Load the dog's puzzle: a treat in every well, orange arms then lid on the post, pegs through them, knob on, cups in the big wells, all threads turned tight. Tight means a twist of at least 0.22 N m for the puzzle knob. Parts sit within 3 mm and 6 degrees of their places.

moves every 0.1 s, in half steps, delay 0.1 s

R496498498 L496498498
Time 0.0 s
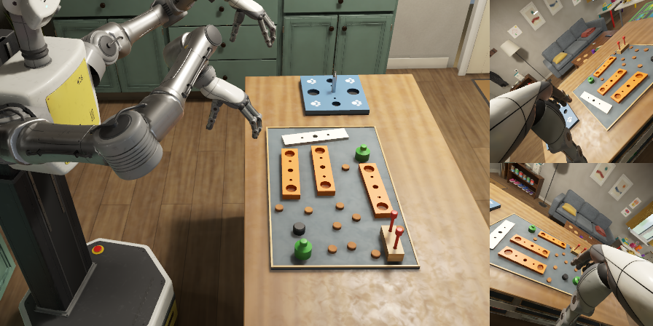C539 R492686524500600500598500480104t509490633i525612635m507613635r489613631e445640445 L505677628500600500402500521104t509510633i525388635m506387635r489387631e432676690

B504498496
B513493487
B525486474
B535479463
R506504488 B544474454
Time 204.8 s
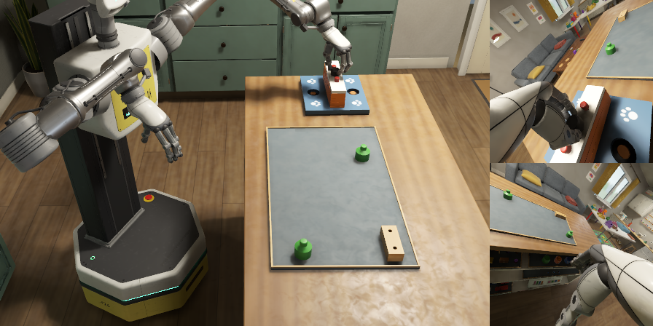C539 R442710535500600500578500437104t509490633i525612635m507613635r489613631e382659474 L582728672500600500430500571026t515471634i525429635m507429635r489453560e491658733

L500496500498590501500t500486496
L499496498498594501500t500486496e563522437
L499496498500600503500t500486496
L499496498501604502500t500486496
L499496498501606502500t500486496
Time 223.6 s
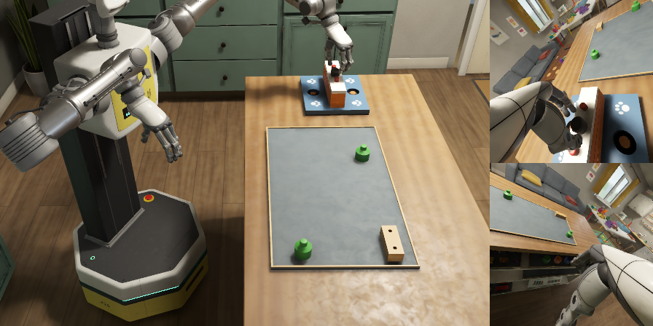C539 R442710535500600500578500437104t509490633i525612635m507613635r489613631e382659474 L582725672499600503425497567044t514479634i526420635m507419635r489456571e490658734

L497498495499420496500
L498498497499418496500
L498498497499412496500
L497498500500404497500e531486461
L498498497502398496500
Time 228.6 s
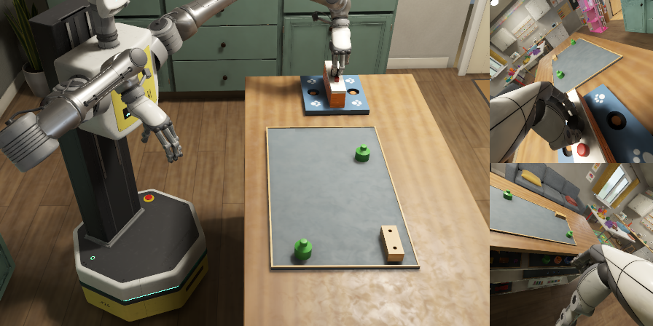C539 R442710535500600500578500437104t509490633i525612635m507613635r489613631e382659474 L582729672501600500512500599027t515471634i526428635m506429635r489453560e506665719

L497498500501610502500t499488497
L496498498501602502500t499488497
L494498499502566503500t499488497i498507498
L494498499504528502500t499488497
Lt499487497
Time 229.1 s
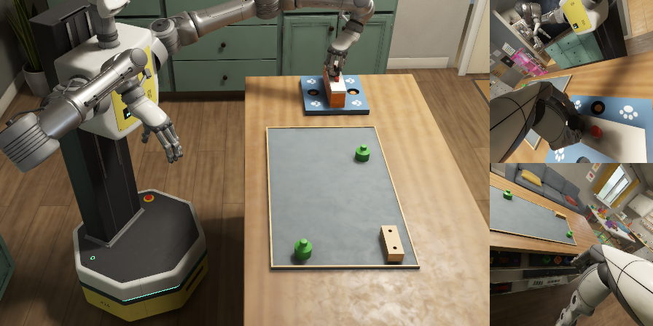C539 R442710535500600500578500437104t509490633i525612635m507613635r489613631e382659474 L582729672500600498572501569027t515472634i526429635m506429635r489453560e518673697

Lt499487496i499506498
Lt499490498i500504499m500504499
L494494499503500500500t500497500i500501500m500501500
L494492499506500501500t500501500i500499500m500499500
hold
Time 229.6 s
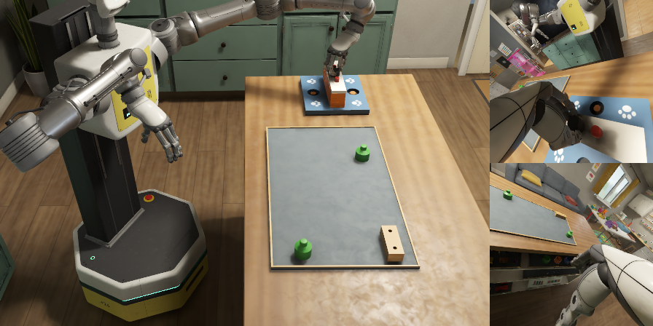C539 R442710535500600500578500437104t509490633i525612635m507613635r489613631e382659474 L582728672500600501572500569029t515473634i526428635m506429636r489453560e518672696

Li500499500m500499500
L496486501t500500499i500499500m500499500
L497476500500494500500t500502500i500497500m500497500
L497480500500458497500t499506500i500493500m500492500r500501503e480474541
L497492500500418497500t499505500i500493500r500503506e455464591
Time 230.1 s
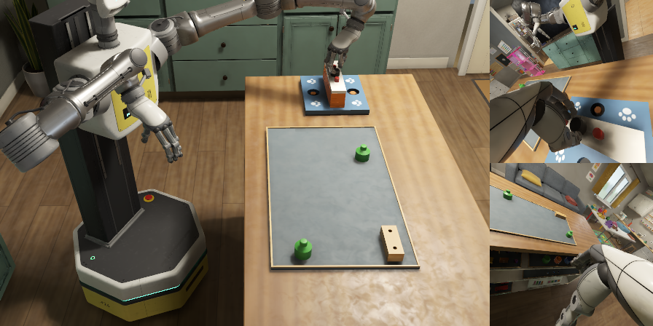C539 R442710535500600500578500437104t509490633i525612635m507613635r489613631e382659474 L582725671500600502564499576035t514476634i526424635m506425635r489453561e517670699

L493496505499394498500r500503507e436460617
L494496502499390498500t500501500r500502507e427464611
L496496501498394497500r500501505
L496498498499398496500
L497498500499402496500r500500502e435472564
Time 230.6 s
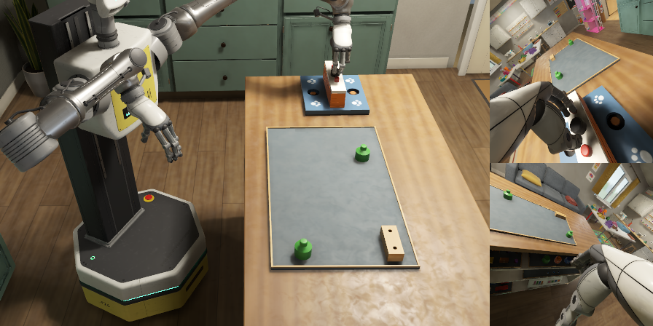C539 R442710535500600500578500437104t509490633i525612635m507613635r489613631e382659474 L582725672498600503478496598044t514479634i526420635m506420636r489457570e500661725

L497498500498406494500
L497496500498412494500
L496496498499418496500
L495498496499422496500
L497498495499422496500
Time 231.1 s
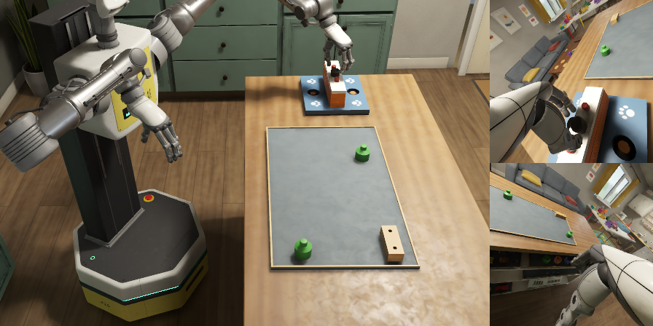C539 R442710535500600500578500437104t509490633i525612635m507613635r489613631e382659474 L582725672498600502417497555044t514479634i526419635m506419636r489457571e489657734

L497498495499416496500
L498498497499410496500
L497500500502404496500
L499498498502398496500
L499498498503394498500
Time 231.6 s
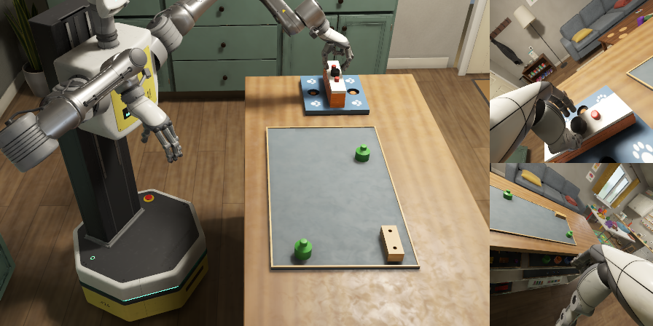C539 R442710535500600500578500437104t509490633i525612635m507613635r489613631e382659474 L582725672499600501402499478044t514479634i526419635m506419636r489457571e494655729

L499498498503390498500e558474409
L497498500503390498500
L497496500503390498500
L497498500503390500500e554492390
L499498498503390500500
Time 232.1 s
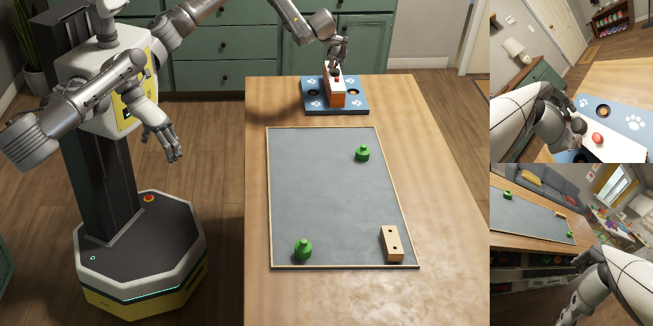C539 R442710535500600500578500437104t509490633i525612635m507613635r489613631e382659474 L582725672500600500462500407044t514479634i526419635m506419636r489457571e507651707

L498498497504390499500e546504386
L496498498504392499500
L497498500503390500500
L497498500501398502500e535544416
L497500500501434502500
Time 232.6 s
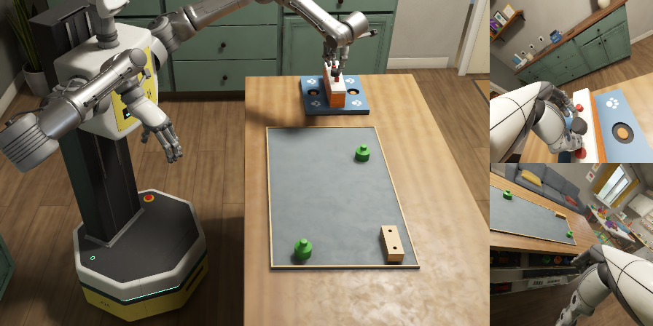C539 R442710535500600500578500437104t509490633i525612635m507613635r489613631e382659474 L582725672500600501553501415044t514479634i526419635m506419636r489457571e516656684

hold
hold
L496496501500500500500
L497500500t500499500i500501500m500502500
L498512501t501495500i500505500m500506499
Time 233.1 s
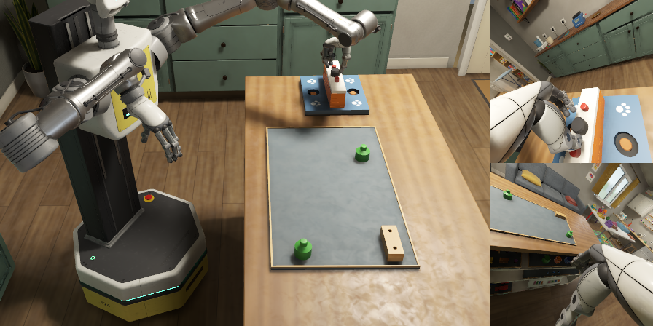C539 R442710535500600500578500437104t509490633i525612635m507613635r489613631e382659474 L581725672500600501563501422043t514479634i526420635m506420636r489457571e517657682

L500522503499500498500t501492500i500508500m500509499
L498516504t502490500i500510500m500505500
L497506502t500497500i500505500m500504500
L496498501t500502500m500501500
L497498500500506500500t500496499m500502499r500500499
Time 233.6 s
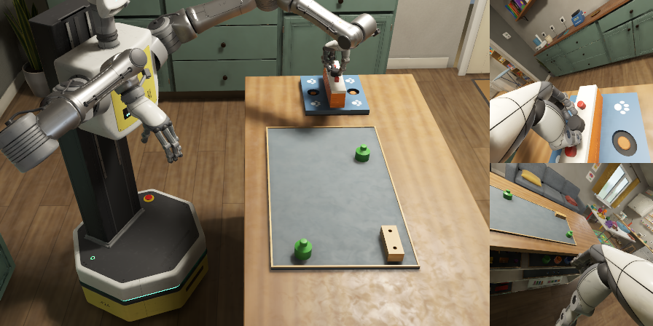C539 R442710535500600500578500437104t509490633i525612635m507613635r489613631e382659474 L582728672500600501563500422030t515474634i526428636m506428635r489457571e518658682

L498498501500544500500t501489498i499504499m500504499r500500497
L498498501500584500500t501485496i499505498m500505498e478468548
L497498502500608500500t501488497i499506498r500500497
L496498501500612500500t501487497i499507498m500507498r500500497
L497498502498614501500t501487497r500500497e461480587
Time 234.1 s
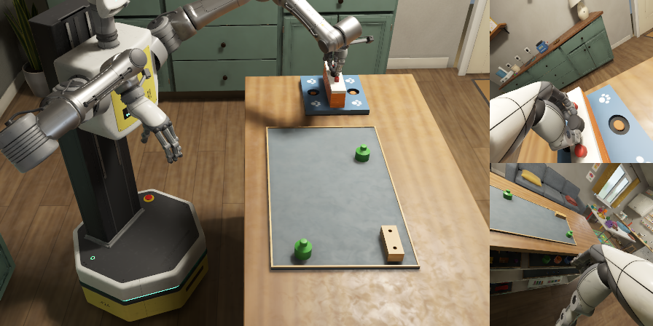C539 R442710535500600500578500437104t509490633i525612635m507613635r489613631e382659474 L582729672500600501499501400027t515471634i526428635m506429635r489456567e512652696

L498498501498612501500t501487497r500500497
L496498501499614498500t501487497r500499497
L497498500497612500500t501487497r500499497
L497498500497612500500t501487497r500499497
L497498500497612500500t500488497
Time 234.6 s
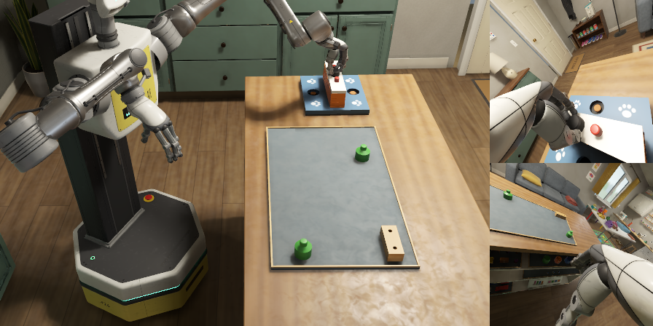C539 R442710535500600500578500437104t509490633i525612635m507613635r489613631e382659474 L582729672499600501416500446027t515471634i526428635m506429635r489455562e500654721

L496498501497602500500t500488497r500499498
L497498500497592500500t500488497
L497498500497582500500t500488497r500498499
L497498500497576500500t500488498
L497498500497572500500t500488497
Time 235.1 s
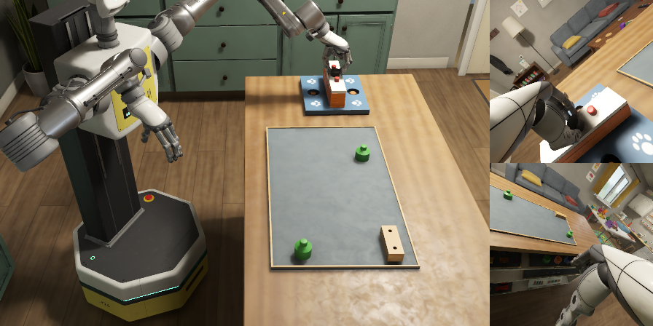C539 R442710535500600500578500437104t509490633i525612635m507613635r489613631e382659474 L582729672500600501403499523027t515471634i525428635m506428635r489453560e490659734

L497496500497564500500t500488497
L497496500497540500500t500488497
Lt500488497
Lt500488497
L496496498500500500500t500488497
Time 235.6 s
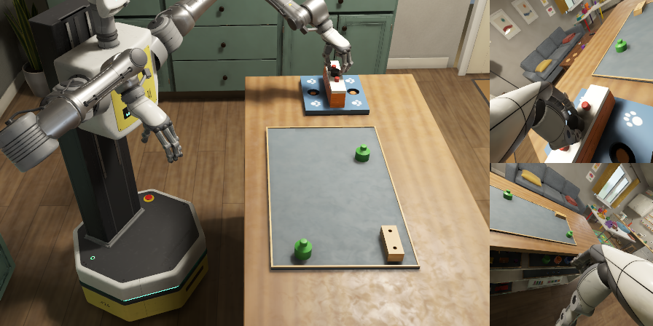C539 R442710535500600500578500437104t509490633i525612635m507613635r489613631e382659474 L582729672500600500414500551027t515471634i525428635m506428635r489453560e489659735

Lt500488497
Lt500488497
Lt500491498i499505499m500505498
Lt500497500i500502500m500502500
L498494497t500501500i500499500m500499500
hold
L499494498t500501500i500499500m500499500
L497486500i500499500m500499500
L497478500498496501500t500502500i500497500m500497500
L497482500498474501500t499505500i500493500m500493500r500501503
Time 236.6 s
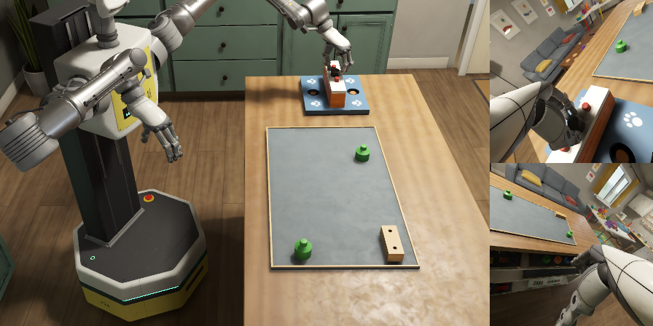C539 R442710535500600500578500437104t509490633i525612635m507613635r489613631e382659474 L582727672500600500414500551031t515473634i526426635m506426635r489453560e489659735

L498490501500448500500r500501505e506492491
L497496500502432499500m501496500r500501506
L499496498502428499500t500502500r500501506
L499500498502422499500r500501505
L499500498500416500500r500502504
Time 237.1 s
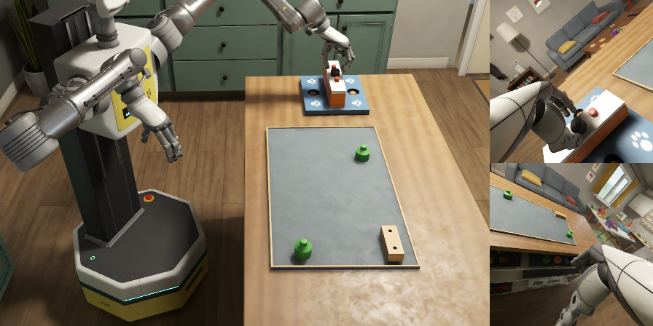C539 R442710535500600500578500437104t509490633i525612635m507613635r489613631e382659474 L582725672500600500400500504043t514479634i526420635m507420635r489455568e492657732

L499498498500404500500e547478435
L499496498503394500500r500501502
L499496498503388500500
L496498498503388500500e561482392
L497498500504388502500
